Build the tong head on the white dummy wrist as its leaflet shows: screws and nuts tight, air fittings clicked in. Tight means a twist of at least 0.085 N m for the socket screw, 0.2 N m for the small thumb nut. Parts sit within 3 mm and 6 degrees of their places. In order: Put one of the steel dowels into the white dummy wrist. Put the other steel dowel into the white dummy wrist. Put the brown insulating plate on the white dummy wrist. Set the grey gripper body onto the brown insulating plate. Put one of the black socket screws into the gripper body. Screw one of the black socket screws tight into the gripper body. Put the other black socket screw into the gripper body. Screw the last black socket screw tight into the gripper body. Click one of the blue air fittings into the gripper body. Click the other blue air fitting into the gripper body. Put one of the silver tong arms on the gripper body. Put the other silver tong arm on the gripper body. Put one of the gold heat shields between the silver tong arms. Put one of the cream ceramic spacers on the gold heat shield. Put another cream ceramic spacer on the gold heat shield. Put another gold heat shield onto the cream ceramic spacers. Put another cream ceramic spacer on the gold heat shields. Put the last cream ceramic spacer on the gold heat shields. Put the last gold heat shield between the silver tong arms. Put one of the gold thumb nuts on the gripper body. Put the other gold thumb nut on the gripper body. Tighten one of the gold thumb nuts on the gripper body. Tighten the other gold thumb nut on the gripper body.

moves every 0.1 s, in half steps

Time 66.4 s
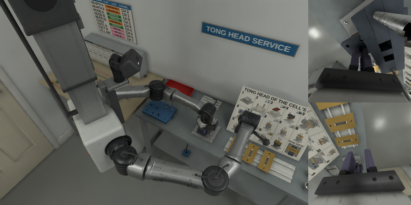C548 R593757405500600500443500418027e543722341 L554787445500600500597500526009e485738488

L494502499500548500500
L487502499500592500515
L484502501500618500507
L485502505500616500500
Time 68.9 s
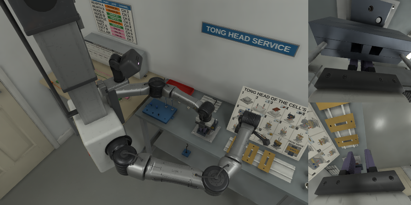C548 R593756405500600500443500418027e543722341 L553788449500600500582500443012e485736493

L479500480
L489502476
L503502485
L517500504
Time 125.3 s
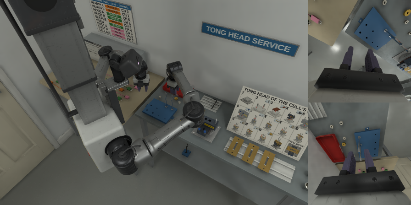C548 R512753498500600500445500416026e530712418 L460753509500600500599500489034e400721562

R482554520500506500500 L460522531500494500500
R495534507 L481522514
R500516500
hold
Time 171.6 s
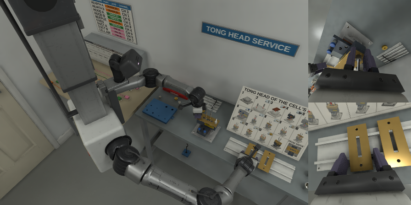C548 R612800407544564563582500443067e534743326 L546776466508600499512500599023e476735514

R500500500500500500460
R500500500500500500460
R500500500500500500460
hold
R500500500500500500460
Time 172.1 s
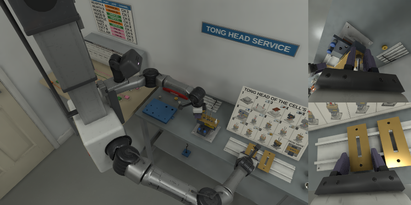C548 R612800407544564563582500443058e534743326 L546776466508600499512500599023e476735514

R500500500500500500490
R500500500500500500490
R500500500500500500490
L496498501
L482490502
L464478506
L449476519500504500500
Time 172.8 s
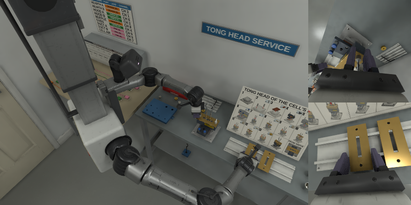C548 R612800407544564563582500443057e534743326 L544775466508600499512500599023e475734517

L440482535500508500511
L432494555498514502500
L429504570498518502500
L430512583500522502500
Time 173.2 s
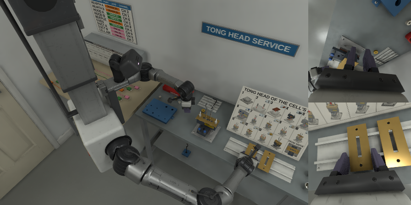C548 R612800407544564563582500443057e534743326 L529772477508600498520500598023e464734531

R500496500 L432516584500524500500
R500480500 L434520586500526500500
R498460500500498500500 L436522583500528500500
R498452502500494500500 L438524585500530502500
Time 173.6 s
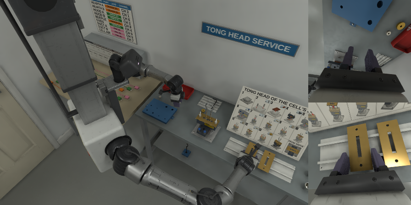C548 R612796407544565563582500443057e534741325 L516775494508600497538500593034e447736545

R498458502502492500500 L440524584500530502500
R498474502502492500500 L440528584500528500500
L440530584500528500500
L441532586500528500500
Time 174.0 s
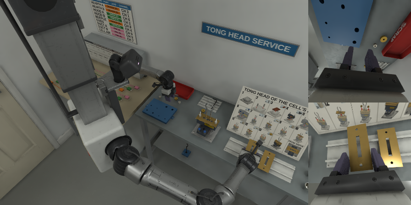C548 R612791407541564565585500447057e534740324 L503781511507600495556500583034e429738554

L442532584500526500500e414496529
L444536583500524500500e417494524
L446540581500522500500
L450546574500520500500
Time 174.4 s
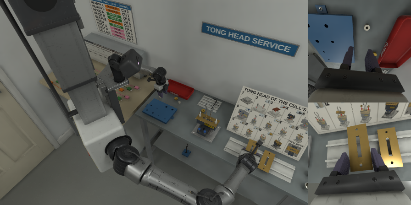C548 R612791407541564565585500447057e534740324 L492788528506600494570500571034e412737559

L457548565500516500500
L470544543500510500500
L485538526500506500500
L496522509
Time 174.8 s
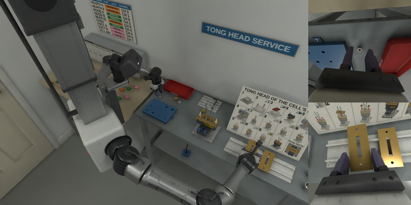C548 R611791407541564565585500447057e534740324 L485797538506600493576500565034e404739560

L498508502
hold
hold
R495476505500494500500
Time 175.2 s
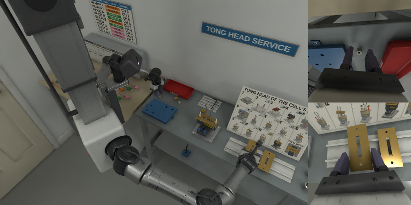C548 R612791407541564565585500447057e534740324 L484798538506600493576500565034e403739560

R490448510500484500500 L502500500
R484420520500472500500
R477406527500462500500
R469398535500454500500
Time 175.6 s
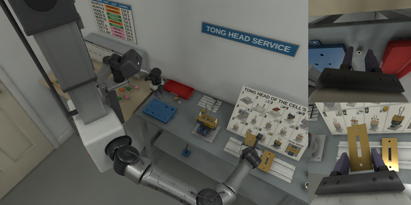C548 R609780410531565570591500459057e535737324 L485798538506600493576500565034e403739560

R463398539500448500500
R460402541502446500500e521470532
R457406546502444500500
R453410549500444500500
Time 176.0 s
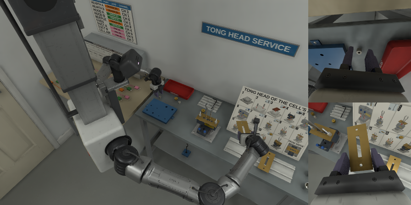C548 R601759418505564576600500494057e538731329 L485798538506600493576500565034e403739560

R448414552500442500500
R445420557500442502500
R443426559500442502500
R440432564500444500500
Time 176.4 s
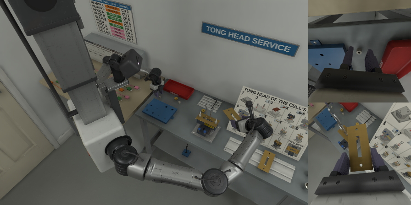C548 R589741430470564570592500539057e543726343 L485798538506600493576500565034e403739560

R437438567500446500500
R430454572500448500500
R428470577500452500500
R432496574500460500500
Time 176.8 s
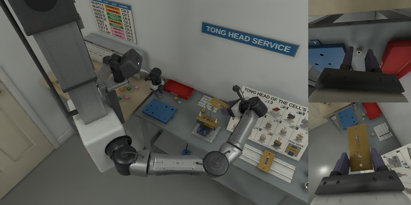C548 R575731444447565555572500570057e546721360 L485798538506600493576500565034e403739560

R440516566500466500500
R458534544500476500500
R477536525500484502500
R491524508
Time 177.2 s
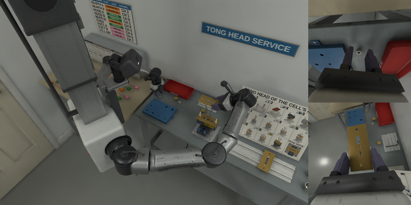C548 R566736454438565544557500582057e546724370 L485798538506600493576500565034e403739560

R498510502
hold
hold
R500530500
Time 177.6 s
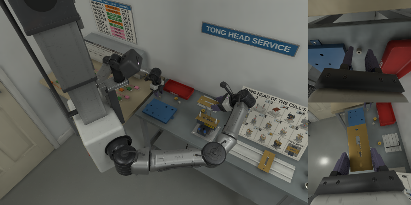C548 R566737454437564543557500582057e546725371 L485798538506600493576500565034e403739560

R502562500e498526492
R500578498498500500500e498530492
R500568498
R500562500
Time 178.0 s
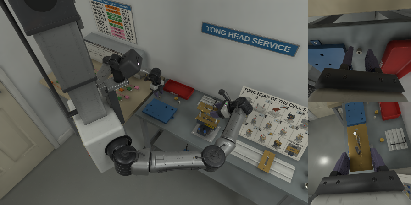C548 R565751454437565543557501582057e546730369 L485798538506600493576500565034e403739560

R502554500
R500546500
R500536500
R500522500
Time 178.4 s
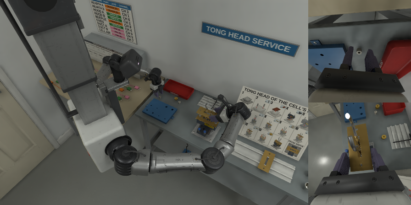C548 R565761454437565543557501582057e545735369 L485798538506600493576500565034e403739560

hold
hold
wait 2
R500516500
R502532502
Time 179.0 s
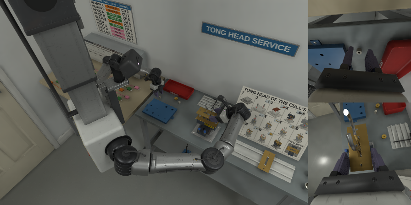C548 R566762454437565543557500582057e545736369 L485798538506600493576500565034e403739560

R500540500
R500536500
R500530500502500500500
R500522500
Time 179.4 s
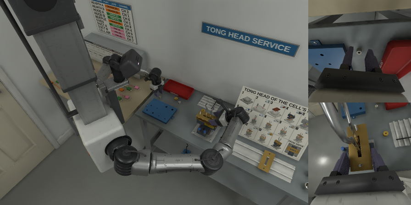C548 R566770454437565543557500582057e544740370 L485798538506600493576500565034e403739560

R500512500
hold
hold
R500502500498500500514
R500502500498500500510
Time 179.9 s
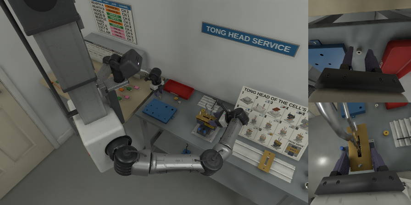C548 R566772454437564543557500582057e544741370 L485798538506600493576500565034e403739560

hold
hold
R500502500
hold
